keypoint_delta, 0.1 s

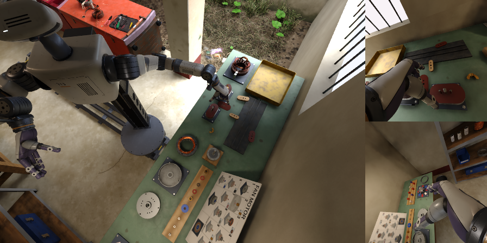R -515 586 94, 77 43 -47, -62 33 -72, 96, tips 15 -12 123, 21 106 124, 4 106 125, -13 107 122, -28 104 102. L 193 961 534, -8 96 -27, -98 -2 21, 71, tips 15 12 123, 15 -105 124, 6 -43 74, -10 -40 64, -21 -39 59. Base. Camera 1082, -4 92 38, 100 5 0

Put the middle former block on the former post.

L519490511510500483514500517t500500500i500500500m500500500r500500501l500500500 B500500500
